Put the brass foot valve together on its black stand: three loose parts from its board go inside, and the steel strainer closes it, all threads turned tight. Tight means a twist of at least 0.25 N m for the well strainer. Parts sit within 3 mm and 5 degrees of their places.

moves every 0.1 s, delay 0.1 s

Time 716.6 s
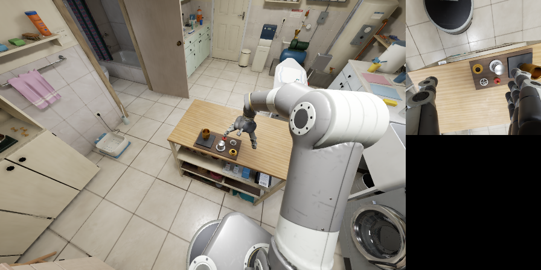C552 R559663372500600500421500561152t500408676i530590678m500590678r470590678e557540289

hold
B501500505
B504500517
B509500534
R498500501 B513501548
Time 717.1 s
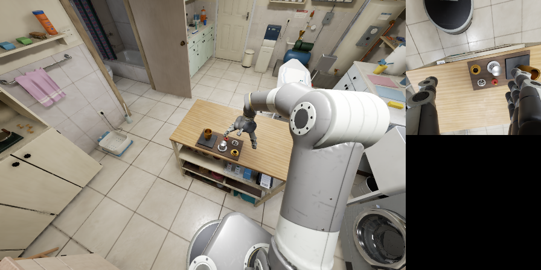C552 R559663372500600500421500561152t500408676i530590678m500590678r470590678e558540289

B515501559
B517501564
R499500499 B518501566
B517501564
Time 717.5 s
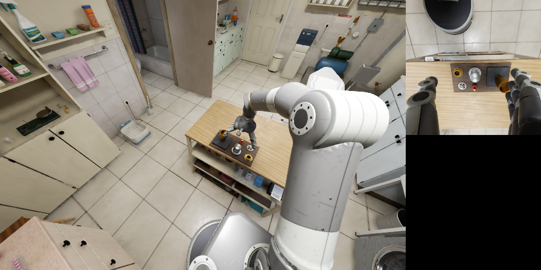C552 R559663372500600500421500561152t500408676i530590678m500590678r470590678e557540290

B514501557
B511501545
R501500499 B508500530
R502500500 B504500514
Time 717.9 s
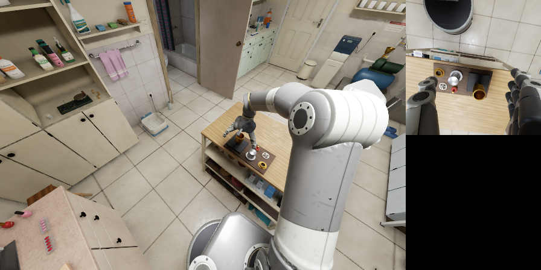C552 R559663372500600500421500561152t500408676i530590678m500590678r470590678e557540290

R503500500
hold
hold
hold
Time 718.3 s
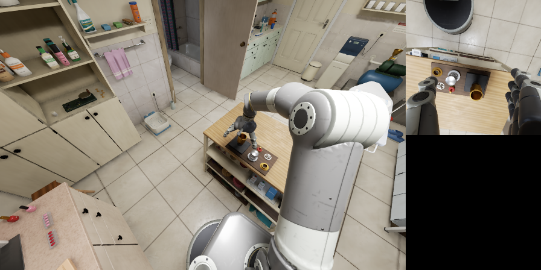C552 R559663372500600500421500561152t500408676i530590678m500590678r470590678e558540290

hold
Ri500504498r500504498
Ri500515493r500515493
Ri500524487r500524487
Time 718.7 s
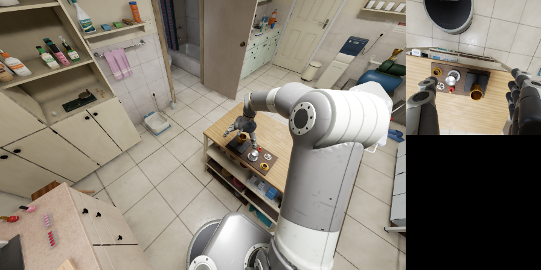C552 R559663372500600500421500561152t500408676i530596676m500590678r470596676e558540290

Ri500527483r500527483
Ri500520485r500520485
hold
hold
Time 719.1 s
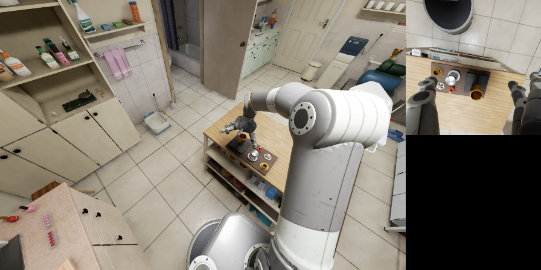C552 R559663372500600500421500561152t500407676i530622659m500590678r470623659e558540290

hold
R507501500500502500500t500503500m500498500
R514503501500504500500t500511500m500489500
R524510501500507500500t500512500m500488500
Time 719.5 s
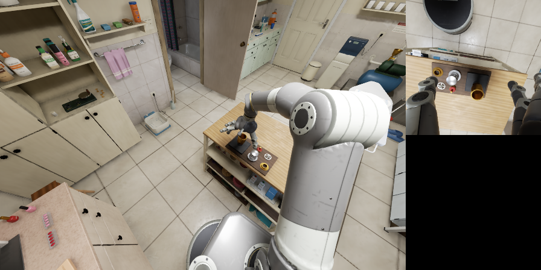C552 R562664372500600500423500563151t500412677i530624657m500586679r470624657e559540290

R531516501500510500500t500510499m500490499
R535521502501513501500t500508499m500490499
R537523502501516501500t500507500m500489500
R535522502501517500500t500506500m500488500
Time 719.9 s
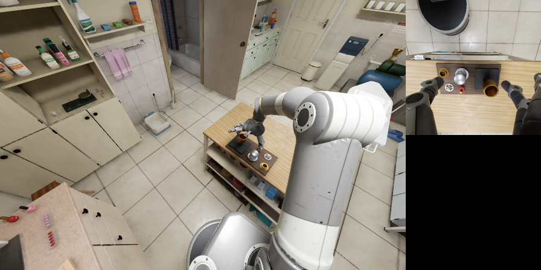C552 R579674373499600500440499580121t500425676i530624657m500569678r470624657e564545294

R532521502501517500500t500507500m500488500
R531521501500517500500t500507500m500488500
R531521501501517500500t500508499m500488500
R530521501501517500500t500508499m500488500
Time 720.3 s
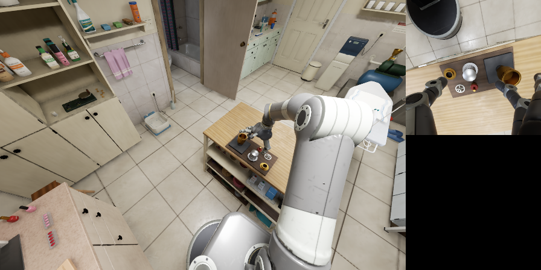C552 R593684373499600501463499593098t500433676i530624657m500554678r470624657e570551299

R530521501501517500500t500509500m500488500
R530522501501517500500t500509500m500488500
R531523502501517499500t500510500m500488500
R533524502501517499500t500510500m500488500
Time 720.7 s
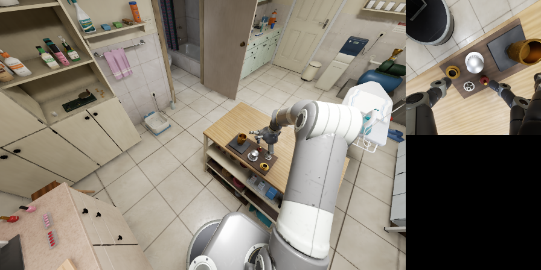C552 R605692374500600502486498599076t500442676i530624657m500541678r470624657e575559304

R534526501501516500500t500510500m500488500
R533527501501514500500t500511500m500488500
R531525501501512500500t500512500m500494500
R524520501501507500500t500512500m500495500
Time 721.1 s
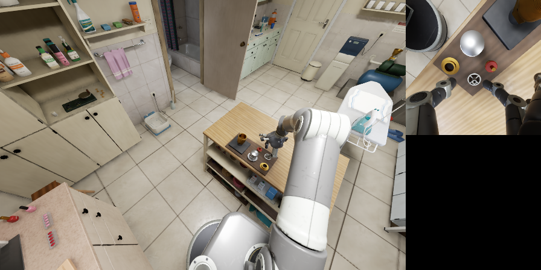C552 R620704374500600502509498600051t500454676i530624657m500528678r470624657e583570308

R517516501501504499500t500512500m500496500
R509511501t500512500
R504507500t500512500
R502503500t500503499i500500501m500494498r500500501
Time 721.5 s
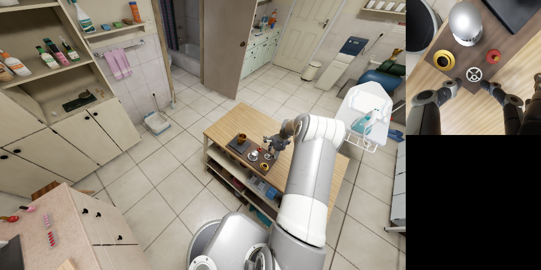C552 R625710375500600503512497599033t500468676i530624657m500524678r470624657e586575310

Rt500512496i500497503m500480493r500497503
Rt500502499i500500501m500498499r500500501
Rt500512497i500496503m500489496r500496503
Rt500500502i500502499m500512504r500502499
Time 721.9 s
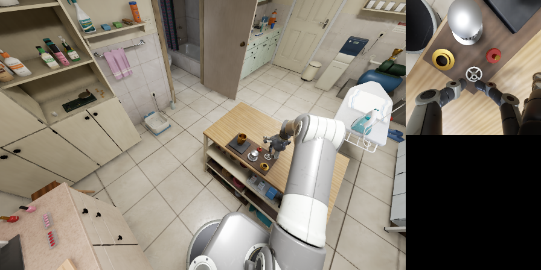C552 R625710375501600503512497599016t500475674i530623659m500514675r470623659e586575310

hold
hold
Rm500504501
R501501500
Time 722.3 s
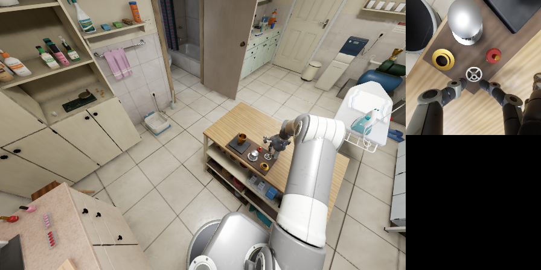C552 R625710375501600503512497599026t500474676i530624657m500524678r470624657e586575310

R502505501
R503510502
R502513502
R501514502
